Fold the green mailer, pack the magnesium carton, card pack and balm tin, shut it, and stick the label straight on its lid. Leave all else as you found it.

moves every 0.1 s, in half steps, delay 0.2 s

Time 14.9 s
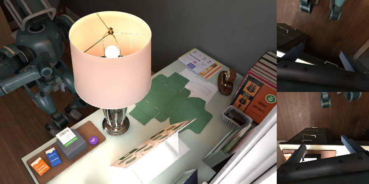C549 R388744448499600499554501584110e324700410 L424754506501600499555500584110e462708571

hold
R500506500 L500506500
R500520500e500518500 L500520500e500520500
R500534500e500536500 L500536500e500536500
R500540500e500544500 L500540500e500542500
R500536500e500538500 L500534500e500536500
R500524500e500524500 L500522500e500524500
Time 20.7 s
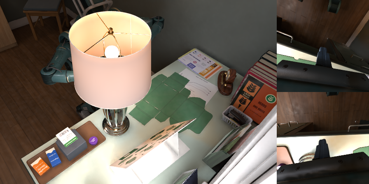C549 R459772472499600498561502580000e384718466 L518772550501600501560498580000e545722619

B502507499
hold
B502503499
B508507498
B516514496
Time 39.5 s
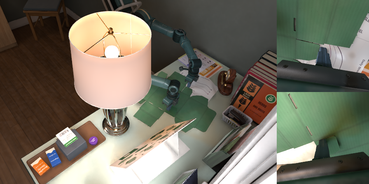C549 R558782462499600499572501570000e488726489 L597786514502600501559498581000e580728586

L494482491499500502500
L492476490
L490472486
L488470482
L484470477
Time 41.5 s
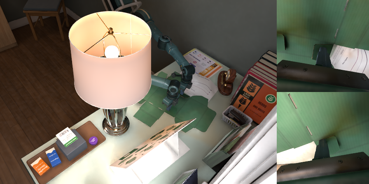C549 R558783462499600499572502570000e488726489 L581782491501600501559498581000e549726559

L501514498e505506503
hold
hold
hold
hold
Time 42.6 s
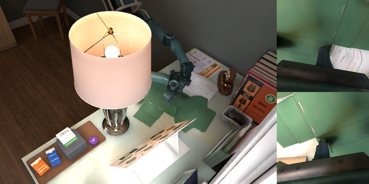C549 R553769464499600499570502572000e482720484 L575771495502600501559498581000e562721567

R403498506502492501500 L437504549502500501500
R399508508502492501500 L433516552
R399514508 L433524552
R399516508 L433532552
R398518510 L431536551502500501500
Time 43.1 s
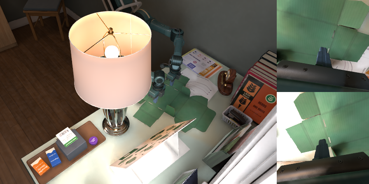C549 R526769466499600498565502576000e454720471 L558774508502600501559498581000e575722580

R398520510 L431538551
R414530508 L441536543
R439550506 L459536530
R466556504 L476532518
R486538503 L491524506
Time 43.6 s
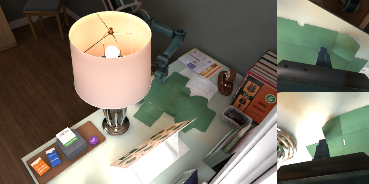C549 R505777468499600498565502576000e430724469 L543782519502600501559498581000e579727585

R499516504 L499520502
R504506505 L500518500
R507500507 L500522500
R509494508
R511486509
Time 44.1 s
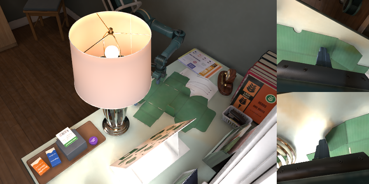C549 R504782469499600499565502576000e429726469 L542785520501600501559499581000e579729585

R511480512
R515476514 L500522500
R517474518
R521476523
R525480528
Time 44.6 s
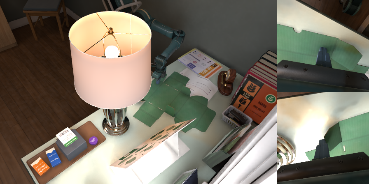C549 R506776473498600498565502576000e432724469 L542785520501600501559498581000e579729585

R525484528e523486501 Le498510499
R523488527
R525494528501500498500
R529498533
R531506540
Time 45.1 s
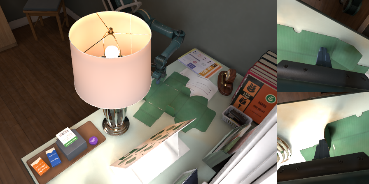C549 R512771481499600499565502576000e439722469 L542785520501600501559499581000e579729585

R534518543
R530528539
R521534526
R513536513
R505534503
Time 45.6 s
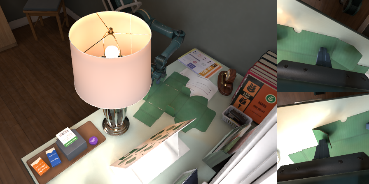C549 R520776491499600498565502576000e448724470 L542785520501600501559499581000e579729585

R500530500
R501524498
R501520498
R501516498
R499518497
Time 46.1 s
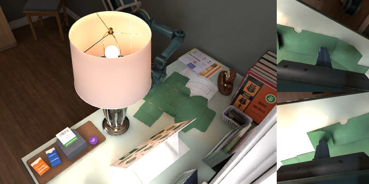C549 R521782492499600499565501576000e449727470 L542785520501600501559499581000e579729585

hold
hold
L505484508
L510446518
L519420526
L526428536
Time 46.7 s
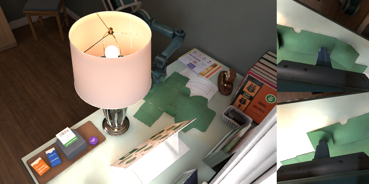C549 R521783492500600499565501576000e449727470 L543777523501600501559498581000e580726587

L539456554
L547486567
L547512564
L542528553
L523546527
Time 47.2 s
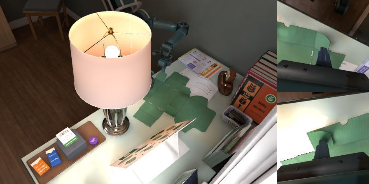C549 R521782492500600499565501576000e449727470 L555771539501600501559498581000e588722603

L503554502
L489524483
L483490472
L480476465
L478482464
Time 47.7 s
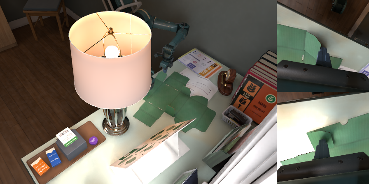C549 R521782492500600499565501576000e449727470 L554776537501600501559498581000e589726604

L479488470
L479490470
L475496465
L472504458
L472514455
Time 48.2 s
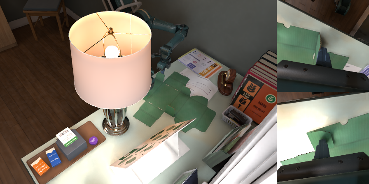C549 R521782492500600499565501576000e449727470 L548773529501600502559498581000e584724594

L472524455
L479532467
L487536480
L495538490
L499534497
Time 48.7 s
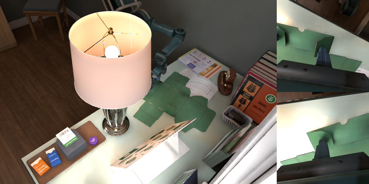C549 R521782492500600499565501576000e449727470 L541780520501600501559498581000e579727584

L501526498
L503522499
L503520499
L503524499
hold
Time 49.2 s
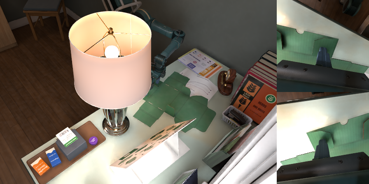C549 R521782492500600499565501576000e449727470 L541784520501600500559499581000e579729584

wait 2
R501486498 L503482499
R502454497 L501440498
R504428498 L499408497
R509426497500498500517 L507406504
R530454486502496501500 L540432516
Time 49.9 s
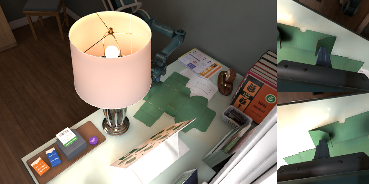C549 R521774491499600499565501576000e449723470 L541772519501600501559498581000e578723584

R551480473501494498532e541484510 L576458530
R562500467501494498500 L595480541
R562512467500494500529 L599496543
R557520468500494500500 L596512546
R549526470501496498521 L593524551500500500500
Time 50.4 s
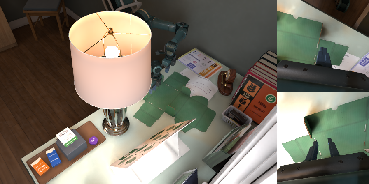C549 R534768484499600500561500579040e460720473 L561762527501600501559498581000e586719597

R536530474499498497500 L587538554e522512572
R527532477498498499513 L584548555
R525532480 L581552555
R525534480 L576554552
R514536485 L547558533
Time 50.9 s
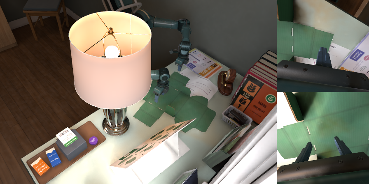C549 R545777477500600501559500581071e469724476 L588774544501600502559498581000e591724617

R506536494 L521560516
R501528498 L507544504
R500520500 L503526499
R500518500 L500514500
R500522500 L498508499
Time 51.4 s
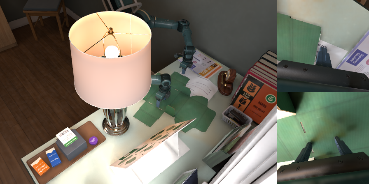C549 R547784476500600501559500581071e471728477 L592785547501600502559498581000e592729622

L497504493
R499524502 L493504488
L491502485
L491500485
L493494488
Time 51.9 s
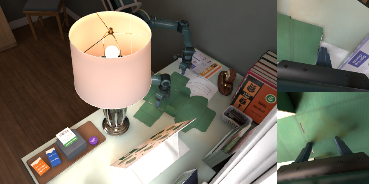C549 R547784476500600500559500581071e471728477 L591785545502600502559498581000e592729620

L495486490
L493480488
L492474487
L489470483
L487466480
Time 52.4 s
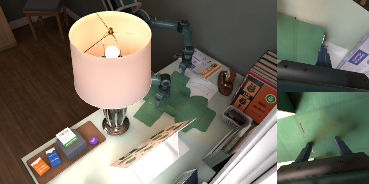C549 R547784476500600500559500581071e471728477 L590781544502600503559497581000e592728618

L483466475
L481468471
L481474471
L481484474
hold
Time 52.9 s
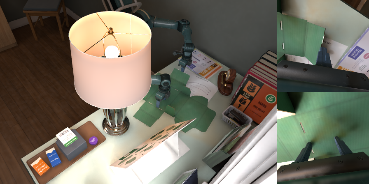C549 R547784476500600500559500581071e471728477 L587772539502600502559497581000e591724613

L498508496
L507520507
L512530515
L512534515
L511532512
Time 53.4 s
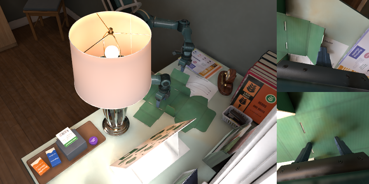C549 R547784476500600500559500581071e471728477 L588773541502600502559497581000e591725615

L512514515
L512488515499498502510
L497452501499492502507
L477430485500486500515
L454446472500470500500
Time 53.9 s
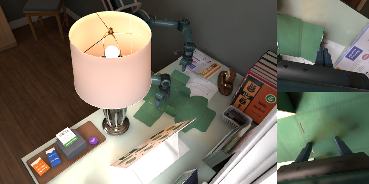C549 R547784476500600500559500581071e471728477 L589770544501600501556498583005e592724619

L436472466500454500527
L429484466502448501500
L431488467500448500523
L435490467500448500500
L440492471500448500520
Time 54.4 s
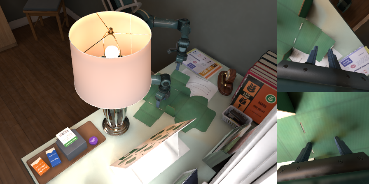C549 R547784476500600500559500581071e471728477 L571762536501600501515499599044e589720608

L447494475500446500500e489486469
L454498479500446500519e490488475
L462504485500448500500e491494477
L467506488499448502519
L472504489499448502500
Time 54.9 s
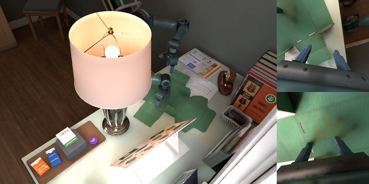C549 R547784476500600500559500581071e471728477 L557761530501600501465499594077e586717599

L472506489500448500520
L472508489500448500500
L473510490500450500512
L478532493500460500500
L484552495500472500500
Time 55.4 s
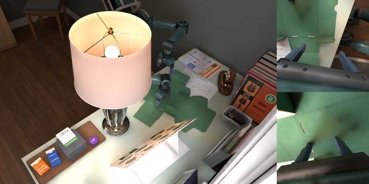C549 R547784476500600500559500581071e471728477 L550762528500600500428500569108e584717595

L492538497500484500500
L498514499
hold
hold
hold
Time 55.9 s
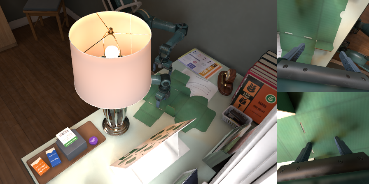C549 R547784476500600500559500581071e471728477 L547769528501600500419501559108e584720594

hold
L504502498
L505504496
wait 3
L503526499
L504548498
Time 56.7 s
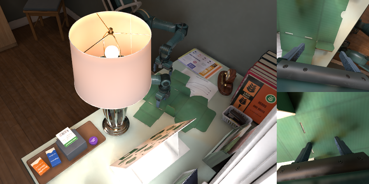C549 R547784476500600500559500581071e471728477 L548770528501600500419501559108e584720594

R499528502 L509540494
R499532502 L511518490
L514508490
L517504489
R499534502 L518492488
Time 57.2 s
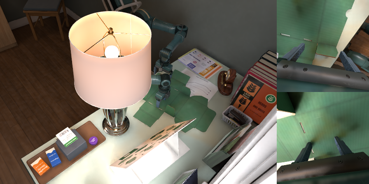C549 R547784476500600500559500581071e471728477 L549777526500600500419500559108e584724593

L520480484
L524474482
L525474480
L530476476
L535480475
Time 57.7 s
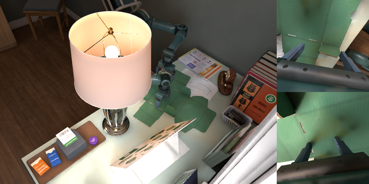C549 R547784476501600500560500580071e471728478 L554771523500600501419499559110e583721592

L540486471
L545492467
L547500468
L543506471
L529510481
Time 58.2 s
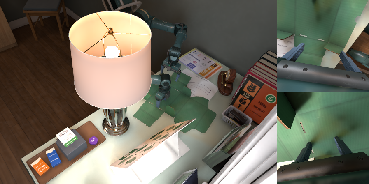C549 R547784476501600499560500580071e471728478 L563765517499600501419498559109e581718589

L514512490
hold
L506514494498500496500
L499512494
L462510499494500491500
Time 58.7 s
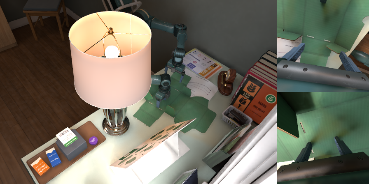C549 R547784476501600499560500580071e471728478 L566765515499600501419498559109e580718587

L423510505491500485500
L412524526492500487500
L419536543
L449556534
L480572513
